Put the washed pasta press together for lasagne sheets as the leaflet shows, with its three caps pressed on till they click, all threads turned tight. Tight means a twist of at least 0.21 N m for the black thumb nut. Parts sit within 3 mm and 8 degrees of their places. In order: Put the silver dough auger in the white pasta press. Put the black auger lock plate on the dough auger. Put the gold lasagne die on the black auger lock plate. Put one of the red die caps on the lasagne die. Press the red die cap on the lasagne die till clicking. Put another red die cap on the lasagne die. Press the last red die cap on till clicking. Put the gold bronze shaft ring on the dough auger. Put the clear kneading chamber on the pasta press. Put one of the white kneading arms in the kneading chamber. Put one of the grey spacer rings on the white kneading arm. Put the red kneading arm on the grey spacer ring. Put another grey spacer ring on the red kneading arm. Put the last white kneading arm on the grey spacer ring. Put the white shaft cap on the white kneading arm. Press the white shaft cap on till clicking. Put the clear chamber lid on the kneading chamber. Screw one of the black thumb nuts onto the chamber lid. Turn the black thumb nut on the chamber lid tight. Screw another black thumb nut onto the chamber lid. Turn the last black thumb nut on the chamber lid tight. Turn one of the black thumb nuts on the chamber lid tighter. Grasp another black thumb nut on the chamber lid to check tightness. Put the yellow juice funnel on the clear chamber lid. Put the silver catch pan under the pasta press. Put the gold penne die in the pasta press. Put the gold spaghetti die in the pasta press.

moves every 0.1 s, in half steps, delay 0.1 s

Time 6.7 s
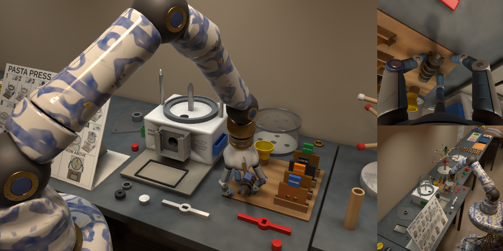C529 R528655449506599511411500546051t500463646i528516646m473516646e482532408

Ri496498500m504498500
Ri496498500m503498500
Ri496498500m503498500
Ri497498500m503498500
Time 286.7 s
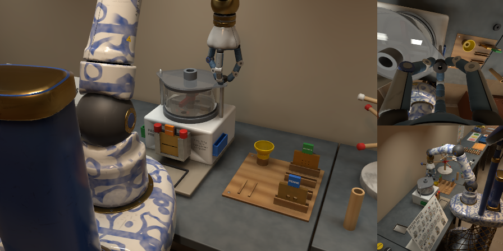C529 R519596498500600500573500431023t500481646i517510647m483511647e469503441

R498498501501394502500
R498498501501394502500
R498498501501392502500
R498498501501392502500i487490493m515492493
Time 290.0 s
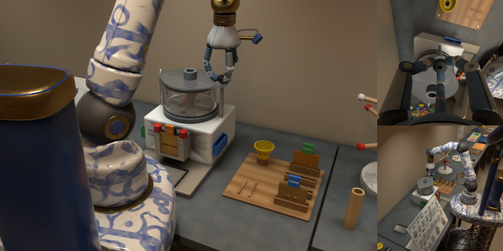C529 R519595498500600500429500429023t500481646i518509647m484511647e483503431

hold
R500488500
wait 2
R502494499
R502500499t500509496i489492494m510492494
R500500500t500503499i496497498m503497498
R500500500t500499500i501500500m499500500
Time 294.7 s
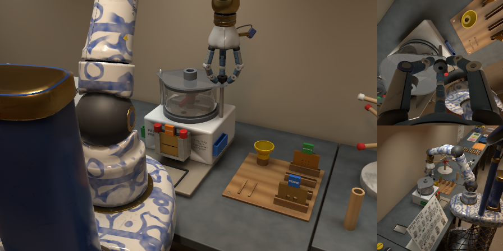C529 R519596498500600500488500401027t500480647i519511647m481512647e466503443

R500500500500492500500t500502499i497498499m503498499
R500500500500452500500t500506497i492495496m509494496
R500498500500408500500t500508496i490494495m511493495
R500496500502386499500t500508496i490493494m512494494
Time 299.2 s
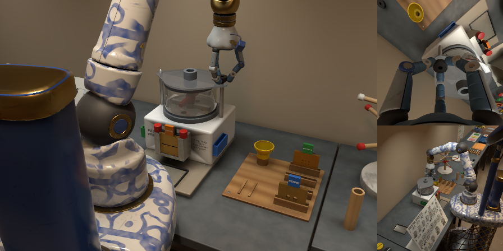C529 R519596498500600500401500516023t500481646i518509646m483511646e480502433

R499502498500528500500
R497502500498534501500
R497502500498540501500
R497502500500546500500
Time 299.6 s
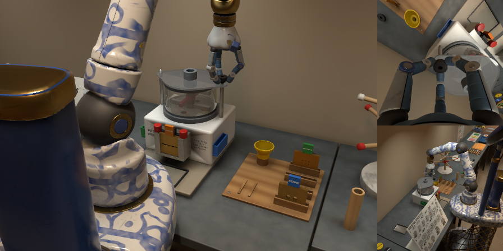C529 R519596498500600500406500535023t500481646i518509646m483511646e480502433

R497502500500556500500
R497502500500564500500
R497502500500572500500
R497502500500580500500
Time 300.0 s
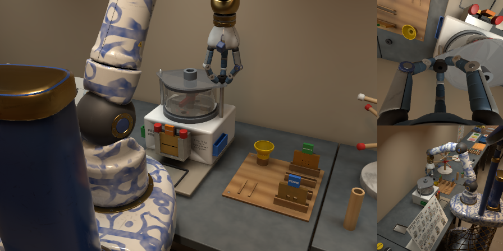C529 R519596498500600500428500570023t500481646i518509646m483511646e478502434

R496502501498584501500
R496502501498588501500
R496502501500594500500
R496502501500600500500
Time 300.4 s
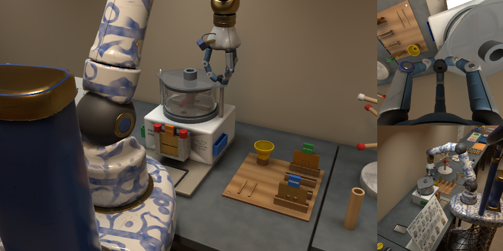C529 R519596498500600500481500598023t500481646i518509646m483511646e477502435

R497502502500606500500
R497502502498608501500
R497502502500612500500i487494494m512492494
R498502504500614500500
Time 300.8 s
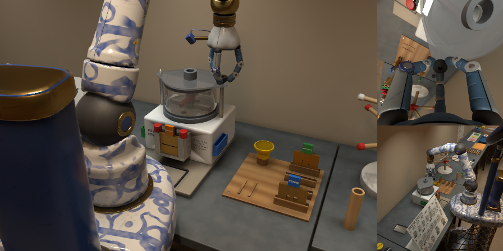C529 R519596498500600500555500584023t500481646i517509646m482511646e474502437

R500502503500612500500
R500502503500612500500
R500500503500612500500
R500500503500614500500
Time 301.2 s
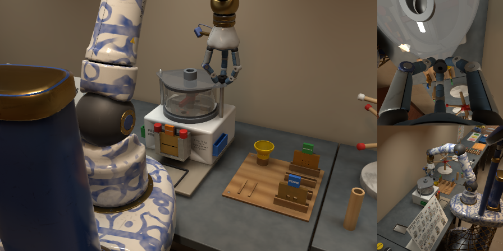C529 R518596498500600500600500509024t500481646i517510646m482510646e471502439

R501502502500612500500
R501500502500612500500
R501500502500612500500
R501502502499612498500i488492493m514493493
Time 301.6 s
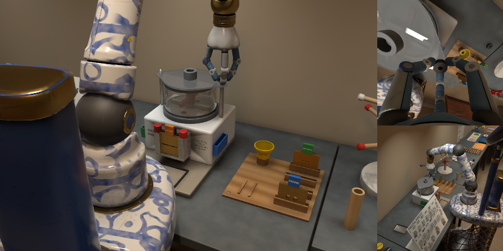C529 R519596498500600500581500441024t500481646i517510646m482510646e470502440

R501500502499610498500
R501500502500612500500
R502500499500612500500
R502500499500606500500
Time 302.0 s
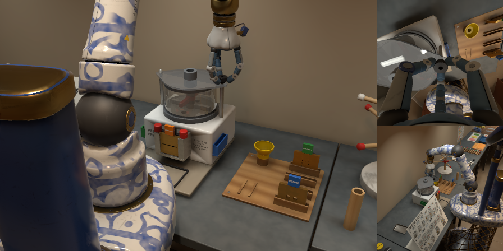C529 R519596498500600500503500400023t500482646i518509646m483511646e466503443

R502500499500566500500m512492494
R502500499500526500500
Rt500509496i488494495m510493495
Rt500508497i490495496m508494496
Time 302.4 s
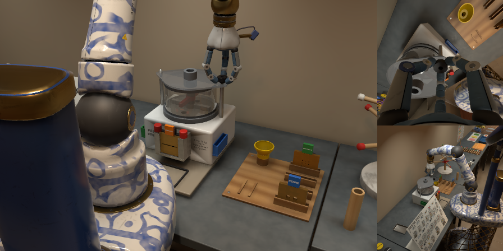C529 R519596498500600500474500403024t500482646i518510646m483511646e465503444

Rt500506498i492496497m507495497
Rt500502499i497498499m503498499
Rt500500499i501500500m500501500
Rt500499500m499501500
R500502500500492500500t500499500i502501500m499501500
R500500500500454500500t500498500i502501500m498501500
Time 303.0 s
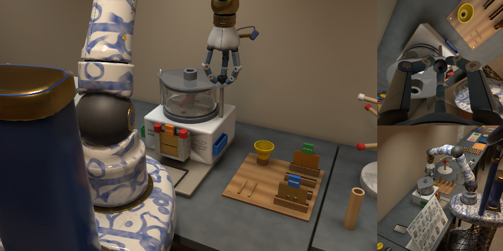C529 R519596498500600500476500403028t500479647i519510646m481512647e465503444

R500498500500412500500t500496500i504502500m497502500
R500498500500392500500t500495500i503502500
R500498500500386500500i501501500m498501500
R498498501501386502500i500501500m499500500
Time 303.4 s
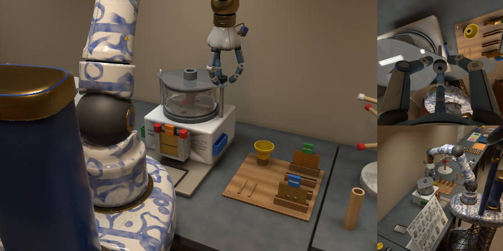C529 R519596498500600500545500411036t500474647i523512646m478514647e468503442

R498500501501384502500i500501500
R500500500500386500500
R500500500500386500500
R500500500501384502500
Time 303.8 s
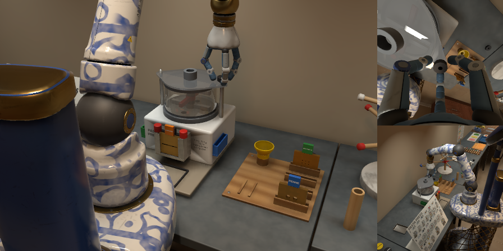C529 R519596498500600500593500463036t500474647i523513646m478514647e470503440

R500500500501384502500
R500498500503386500500
R499498498502386499500
R499500498500386500500
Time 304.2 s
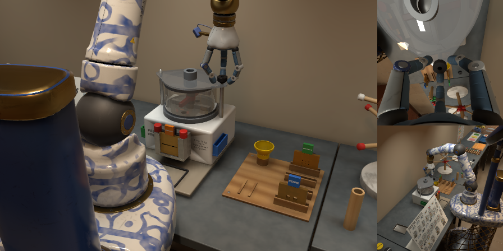C529 R518596498500600500585499553036t500474647i523513646m478514647e472502438

R499500498500386500500
R500500500500386500500
R500500500500386500500
R500500500500386500500
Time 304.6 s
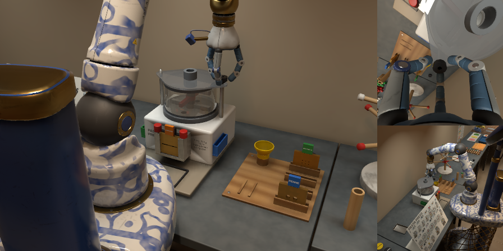C529 R518596498500600500528500596036t500474647i523513646m478514647e474502436

R500500500500386500500
R500498497500384500500
R500498497500386500500
R500500500500388500500
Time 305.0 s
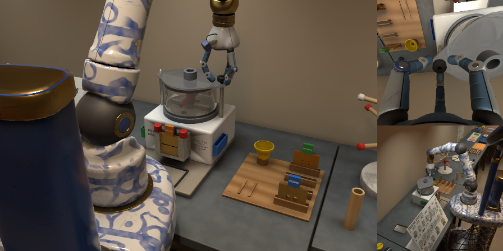C529 R518596498500600500447500585036t500474647i523513646m478514647e476502435

R501500502500386500500
R501500502501386502500
R502500499500386500500
R502500499500386500500
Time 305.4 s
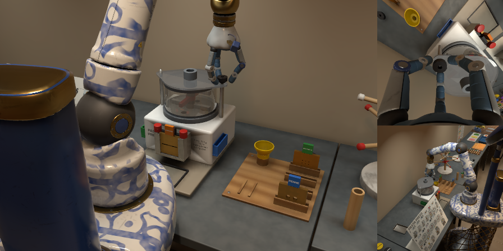C529 R519596498500600500400500508036t500474647i523513646m478514647e480502433

R500500500500386500500t500503500i498499500m502498500e519504488
R501500502500386500500t500505500i496498500m504497500
R502498499500394500500t500505500i496498500m504497500
R500498500501434502500t500505500i496498500m504497500
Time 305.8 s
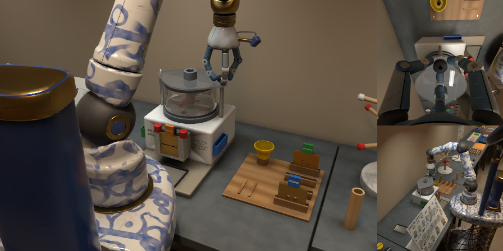C529 R519596498500600500425500434029t500478647i520512647m480511647e483503431

R500500500501474502500t500505500i496497500m505497500
Rt500501500i500499500m501500500
R500500500500508500500t500504498i495496497m506497497
R500500500500548500500t500508496i490493495m512494494
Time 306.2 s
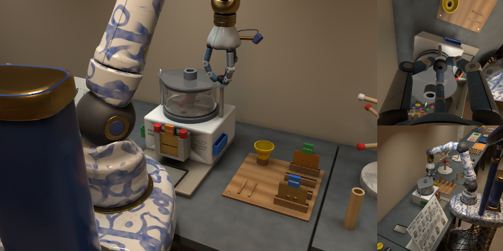C529 R519596498500600500432500427026t500480647i518511647m482510647e484503431

R499500498499588498500t500511495i486492493m515492492
R499500498499610498500m513491493
R499500498500614500500
R499500498500614500500
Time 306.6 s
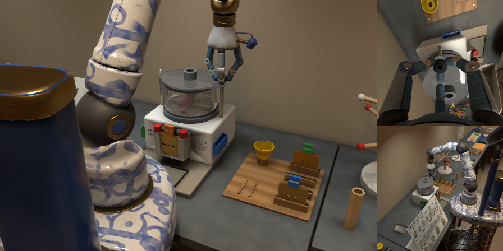C529 R519596498500600500401500490023t500481646i518510646m483510646e481503432

R497500500500614500500
R498500501498616501500
R498500501498616501500
R498500501500614500500
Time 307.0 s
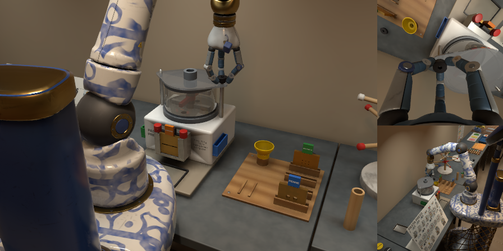C529 R519596498500600500425500566023t500481646i518510646m483510646e478502434

R497500500499614498500
R497500500500614500500
R498500501498614501500
R498500501500614500500
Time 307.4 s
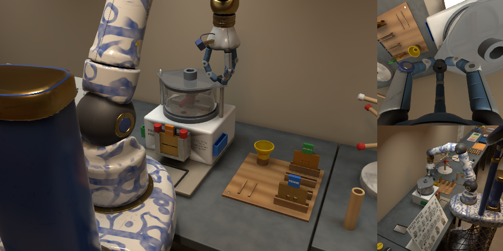C529 R518596498500600500488500599023t500481646i517510646m483510646e476502435

R498500501500614500500
R498500501500614500500
R498500501498614501500i488494494m513491493
R498500501498616501500
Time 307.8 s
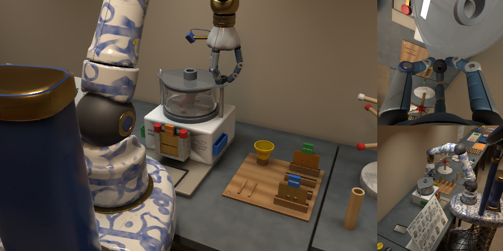C529 R518596498500600500573500569023t500481646i517510646m482510646e473502437

R498500501500614500500
R498500501499614498500
R500500500500614500500
R500500500500616500500
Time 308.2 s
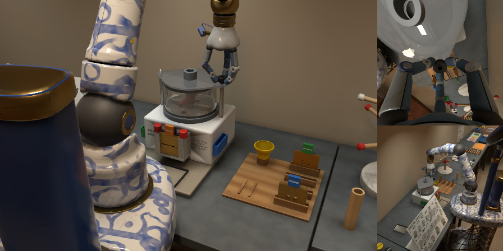C529 R519596498500600500600500492023t500481646i517511646m482510646e471502439

R500500500500614500500
R501500502497614500500
R500500500499614498500
R500500500499616498500
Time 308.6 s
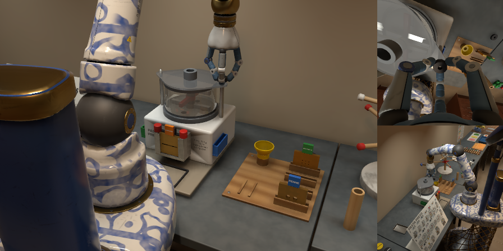C529 R519596498500600500570500428023t500481646i517511646m482510646e469503441

R500500500500614500500
R500500500500614500500
R500500500500606500500
R500500500500570500500
